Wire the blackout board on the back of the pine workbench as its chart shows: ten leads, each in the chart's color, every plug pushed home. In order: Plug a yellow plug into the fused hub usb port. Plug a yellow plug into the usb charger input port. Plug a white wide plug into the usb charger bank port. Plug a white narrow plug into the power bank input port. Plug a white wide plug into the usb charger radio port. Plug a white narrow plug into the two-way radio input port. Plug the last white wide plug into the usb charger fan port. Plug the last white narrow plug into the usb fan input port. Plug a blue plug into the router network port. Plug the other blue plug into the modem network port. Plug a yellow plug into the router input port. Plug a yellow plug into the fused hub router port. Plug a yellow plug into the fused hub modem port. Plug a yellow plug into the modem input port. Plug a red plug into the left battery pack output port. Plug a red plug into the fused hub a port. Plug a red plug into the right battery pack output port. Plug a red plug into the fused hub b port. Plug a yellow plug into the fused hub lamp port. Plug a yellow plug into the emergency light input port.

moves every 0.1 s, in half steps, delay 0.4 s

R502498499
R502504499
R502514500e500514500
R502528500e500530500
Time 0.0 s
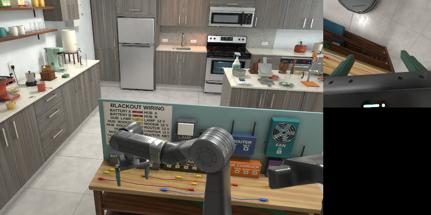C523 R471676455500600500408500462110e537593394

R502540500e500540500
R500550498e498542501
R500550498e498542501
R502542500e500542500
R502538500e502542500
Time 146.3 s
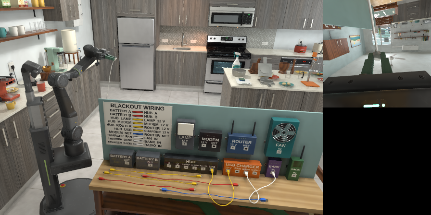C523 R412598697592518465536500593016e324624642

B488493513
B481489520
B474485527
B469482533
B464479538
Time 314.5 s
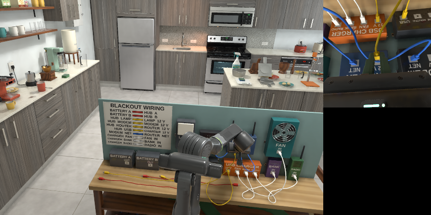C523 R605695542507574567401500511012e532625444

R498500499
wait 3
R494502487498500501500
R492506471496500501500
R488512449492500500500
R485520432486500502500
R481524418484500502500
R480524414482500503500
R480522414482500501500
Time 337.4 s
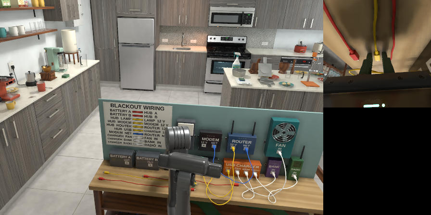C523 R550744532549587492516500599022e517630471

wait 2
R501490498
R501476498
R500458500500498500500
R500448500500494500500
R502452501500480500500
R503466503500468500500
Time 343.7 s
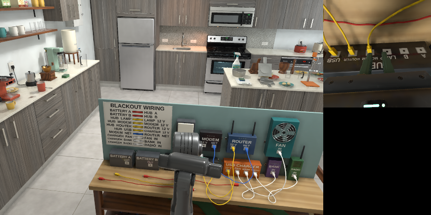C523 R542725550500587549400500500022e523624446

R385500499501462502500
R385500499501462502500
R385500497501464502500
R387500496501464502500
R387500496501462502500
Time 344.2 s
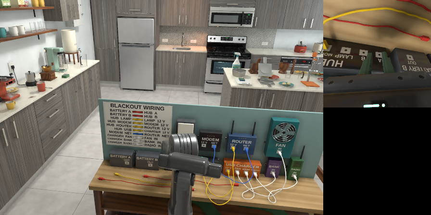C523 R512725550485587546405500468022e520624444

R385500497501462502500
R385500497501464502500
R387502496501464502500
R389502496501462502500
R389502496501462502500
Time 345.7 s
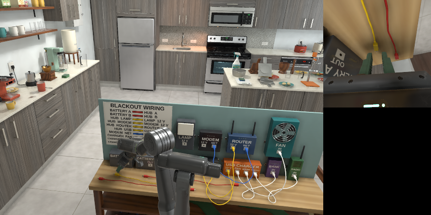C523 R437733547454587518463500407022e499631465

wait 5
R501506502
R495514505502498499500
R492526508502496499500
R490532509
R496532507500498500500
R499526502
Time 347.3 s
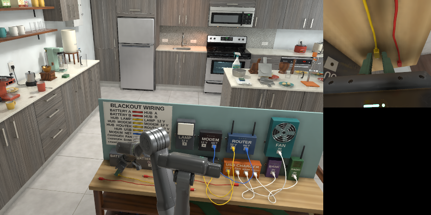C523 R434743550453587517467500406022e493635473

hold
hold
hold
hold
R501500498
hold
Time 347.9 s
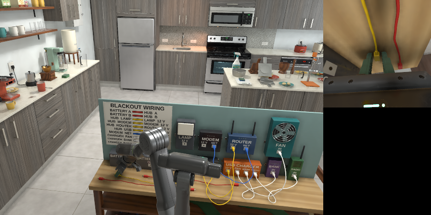C523 R434744549453587517467500406015e493636473

hold
R501490498
R501476498
R506456498
R514442498500504500500
R538440494500512500500
R559448490500518500500
R584456487500524500500
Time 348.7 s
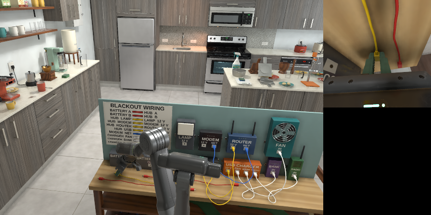C523 R434742549453587517467500406012e494635472

R598462487500530500500
R606464485500532500500
R608466484500532500500
R608466484501532498500
R606466485499534498500
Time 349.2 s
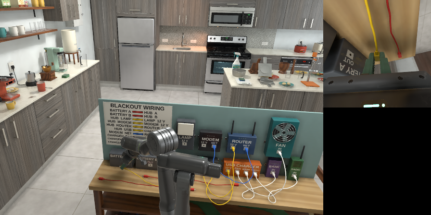C523 R446728548455587522455500411012e504629461

R606466487500534500500
R606466487500532500500
R609466488499532498500
R608468493499534498500
R609470496499534498500
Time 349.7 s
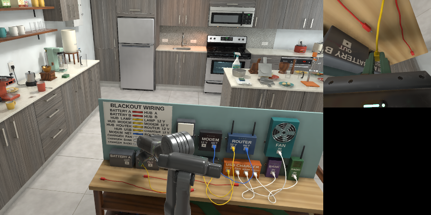C523 R477718544465586536428500430012e519624441

R610470498499532498500
R610468498499532498500
R610468498499534498500
R612468498499534498500
R612470498499532498500
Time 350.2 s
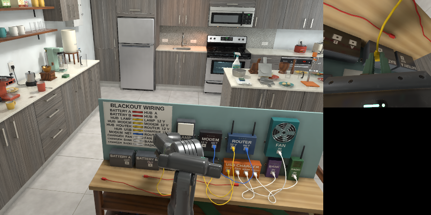C523 R503711541476586544412500452012e523624430

R610470500500532500500
R610470500502534499500
R608472501499532498500
R601474503499530498500
R581482515499524498500
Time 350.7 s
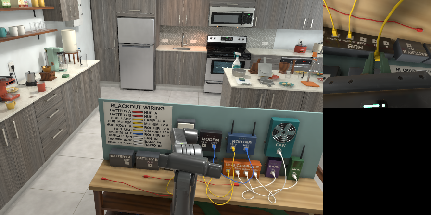C523 R532702541490587549402500480012e523624425

R556490524499516498500
R530498527499508498500
R512500521
R501500512
R499500504
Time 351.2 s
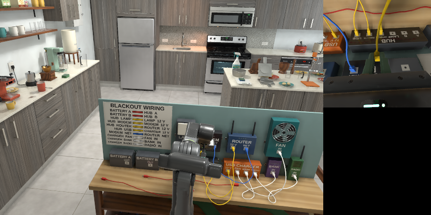C523 R560695542504587550400500508012e522624431

hold
hold
hold
hold
R498500499
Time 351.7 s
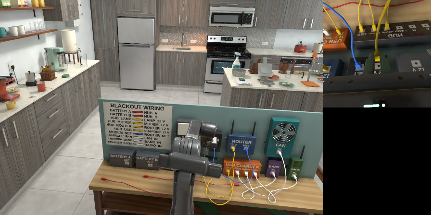C523 R563695546506587550401501511012e523624434

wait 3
R501498518498500501500
R503500534496500501500
R504502536
R504500528498500501500
R502498520
R501500518
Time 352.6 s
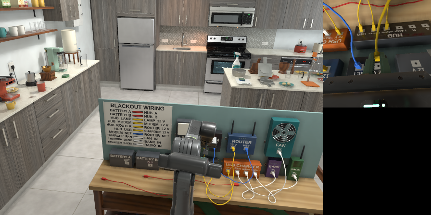C523 R562695547506587549401500511012e523624436

R501500518
R502500516
R500500516
R501502518
R501502518
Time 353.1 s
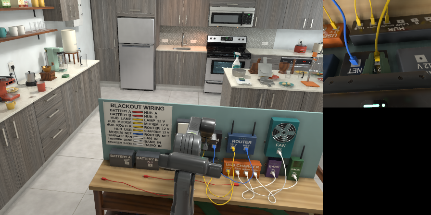C523 R563696555505588547401500511012e525624445

hold
hold
R500502508
R500500506
R499500502502500499513
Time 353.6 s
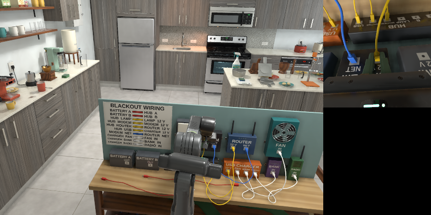C523 R564696558505588547401500511012e526625447

hold
hold
hold
hold
hold
hold
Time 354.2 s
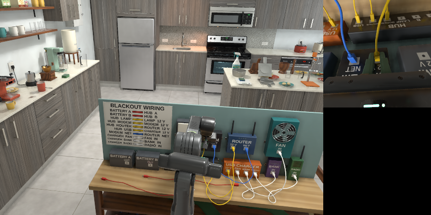C523 R564696558505588547401500511012e526624447

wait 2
R500488492500500500497
R498474486500500500497
R489462476500498500500
R475460472500494500500
R449474475500488500500
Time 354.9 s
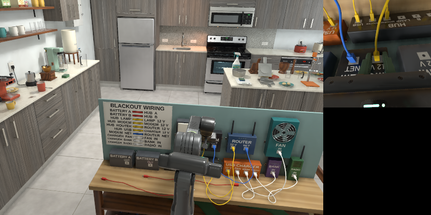C523 R564695558505588547401500511025e526624446

R424498482500480500500
R407518487500474500500
R397526489502472499500
R393530490501472502500
R392532491501470502500
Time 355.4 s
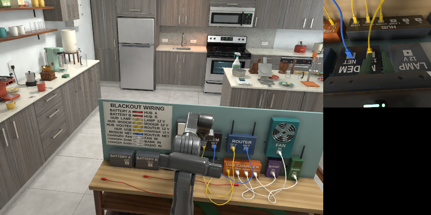C523 R556688552502588548400500504022e524624439

R392532491501470502500
R391532489501470502500
R393532489501470502500
R393532490500470500500
R392534491500470500500
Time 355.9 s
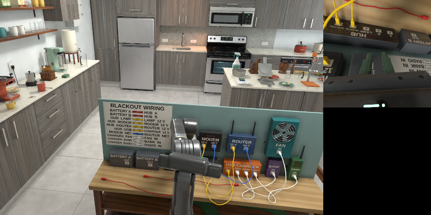C523 R528696549490588547402501478022e523624432

R392534491501470502500
R393532490501470502500
R393532488501470502500
R393532488501470502500
R393532490501470502500
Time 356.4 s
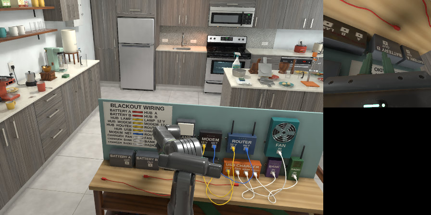C523 R496705546476587542413501450022e522624435

R393532490501470502500
R393532488501470502500
R393532489501470502500
R393532490501470502500
R393532490499470502500
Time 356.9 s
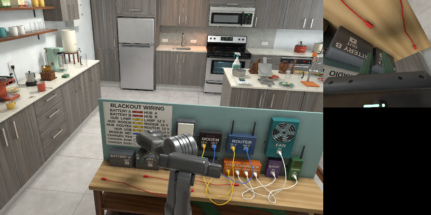C523 R468714543465587535430501429022e517624444

R397532487499470502500
R403534488501472502500
R410536490501474502500
R423538492501476502500
R438538493501480502500
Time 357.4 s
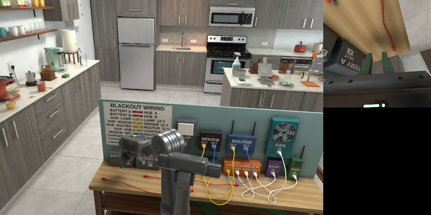C523 R439723540457587524452500412022e504627455

R457528493501486502500
R472516497501490502500
R489508499
R498502499
hold
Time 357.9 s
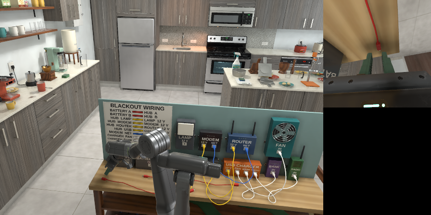C523 R420733538453587515470500405022e492632463

hold
hold
hold
R504496499
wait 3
R498508501500498500500
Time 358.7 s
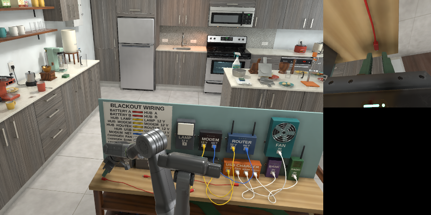C523 R418734538452586514472500404022e491633464

R494518502
R490528503500496500500
R488534503500496500500
R492534502
R498528501
R501518498
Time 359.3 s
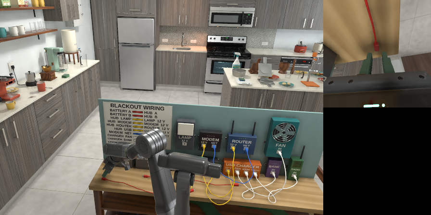C523 R417736538452587513473500404022e489634466

R502510499
R502504499
hold
hold
R501502498500500500478
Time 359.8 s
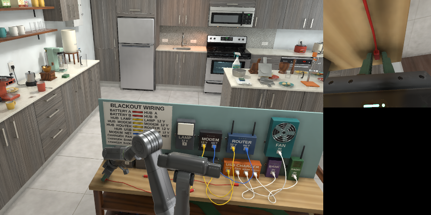C523 R416744539452587513475500403022e486637470

hold
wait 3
R502502499
hold
hold
R502490499
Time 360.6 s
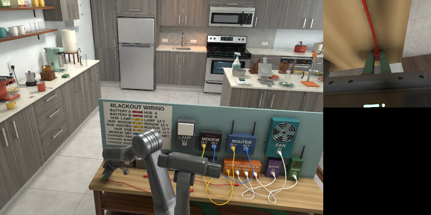C523 R416744539451586513474500403012e486637470

R502478499
R498458499
R488444501500502500500
R464446506500508500500
R439460513500514500500
R416474517500520500500
R402482521500522500500
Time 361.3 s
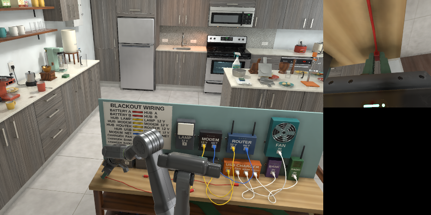C523 R415738539451586513474500403012e487636468

R396486521500524500500
R398486522501524502500
R410484521502526501500
R431486519502528501500
R479490512501534502500
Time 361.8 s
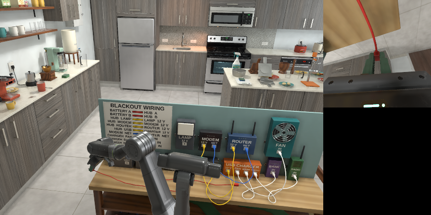C523 R392730544456587521457500410012e475641469

R531496508501540502500
R580498504501544502500
R606500501500548500500
R618502498500550500500
R618504498499550498500
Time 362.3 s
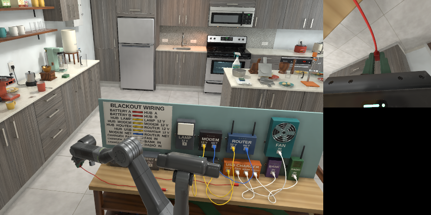C523 R381727548463587533433500426012e467646469

R618504498499548498500
R618504498501550498500
R620504498502550499500
R617504496500548500500
R610508500500546500500
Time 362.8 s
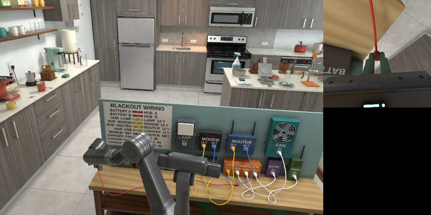C523 R407728549479587545409499458012e477639464

R595514505499540498500
R567522517499528498500
R542528524500516500500
R521524523
R509512516500502500500
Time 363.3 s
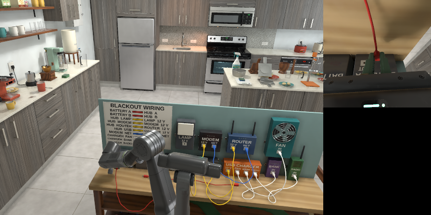C523 R437730549500586550400499501012e489633460

R502504508
hold
hold
hold
R504498515
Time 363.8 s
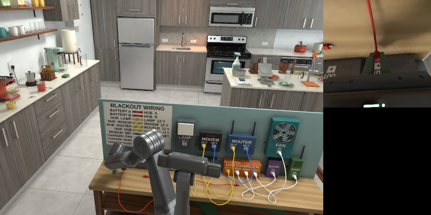C523 R445736554506587549401500511012e488634465

R506496529
R507498531498500501500
R505498526
R505498524
R503498520
R504498515
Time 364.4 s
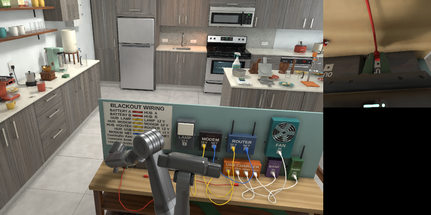C523 R446735559505587549401500511012e488635467

R504500513
R503500518
R503502520
hold
hold
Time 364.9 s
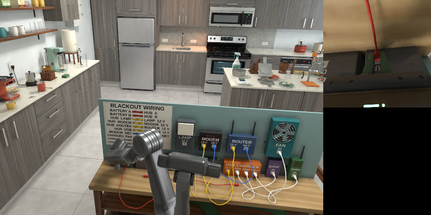C523 R446736563505587548401500511012e487637470

hold
R501500504
R502498501502500499513
hold
R502498501
hold
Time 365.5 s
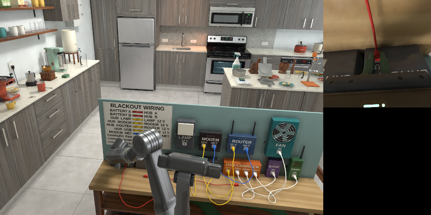C523 R446736565506587548401500511012e486637471

hold
hold
hold
hold
hold
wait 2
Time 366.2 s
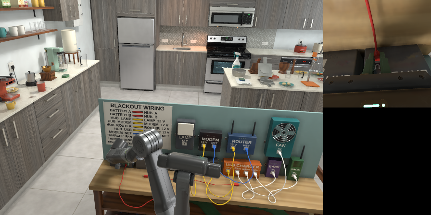C523 R446736565506587549401500511013e486637471

hold
R501498498
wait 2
R500488492500500500497
R500476484500500500497
R505462472
R514456463500504500500
R536460452501514502500
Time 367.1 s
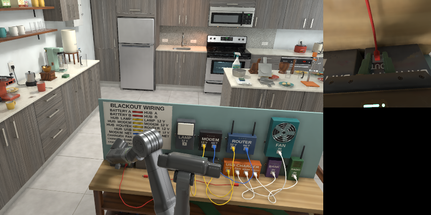C523 R446735565506587549401500512025e487637471

R558474446500520500500
R575486442500526500500
R585496439500530500500
R592500437500530500500
R592502437500530500500
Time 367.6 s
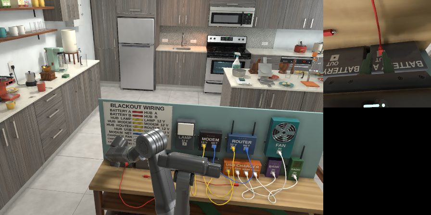C523 R450727557508587549401500516022e492632463

R592500437500532500500
R592500437499532498500
R590502437499532498500
R588504438500530500500
R583510441500528500500
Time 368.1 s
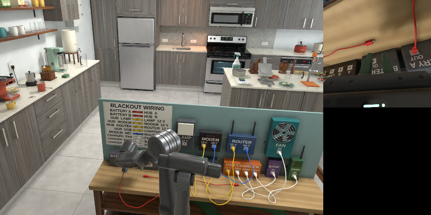C523 R474726539521587545410499543022e508626448

R576518445500528500500
R562528456498526499500
R550532463498522499500
R535528476500514500500
R522518483500508500500
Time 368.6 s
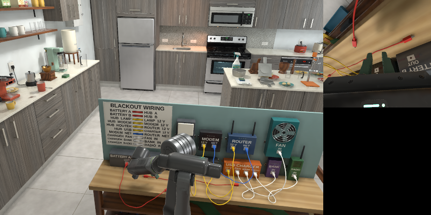C523 R498727523533587538425499566022e519624437

R512508490
R503502497500502500500
hold
hold
hold
